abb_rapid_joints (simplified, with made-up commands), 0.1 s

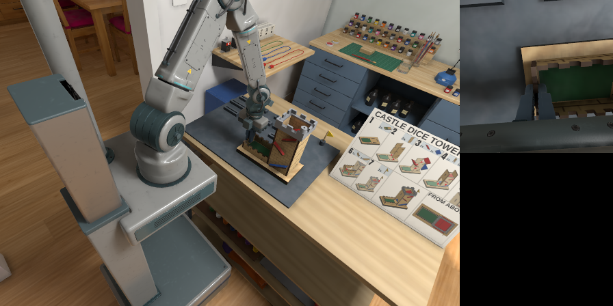R joints -15 37 -18 127 31 21 -35, 453 -6 56, 0 -1 -100, 11 -99 0, 5. Torso joints 561. Base. Camera -187 -489 754, 52 48 -71, 73 -67 9
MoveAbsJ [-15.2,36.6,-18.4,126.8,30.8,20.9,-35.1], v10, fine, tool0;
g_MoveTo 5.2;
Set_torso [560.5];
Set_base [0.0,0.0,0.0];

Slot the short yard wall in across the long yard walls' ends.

MoveAbsJ [-14.7,37.1,-17.8,126.7,31.2,20.4,-35.4], v30, fine, tool0;
g_MoveTo 0.0;
Set_base [0.1,0.0,0.0];
